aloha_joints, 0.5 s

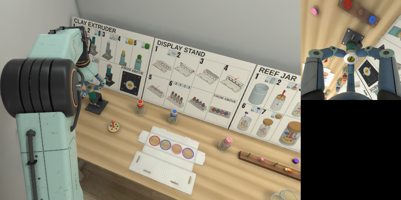R joints -33 24 84 -6 64 37, 442 284 128, -1 0 -100, 100 -4 -1, 31, tips 0 -23 132, 21 11 132, -20 12 132. Torso joints 201. Base. Camera 42 -145 755, 57 22 -79, 40 -92 4
[-0.569, 0.410, 1.473, -0.100, 1.111, 0.643, 0.22, 0.000, -0.023, 0.132, 0.021, 0.011, 0.132, -0.020, 0.012, 0.132, 0.201, 0.000, 0.000, 0.000]

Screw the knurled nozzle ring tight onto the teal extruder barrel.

[-0.571, 0.411, 1.472, -0.104, 1.113, 1.326, 0.11, 0.000, -0.017, 0.128, 0.011, 0.006, 0.126, -0.010, 0.006, 0.126, 0.201, 0.000, 0.000, 0.000]
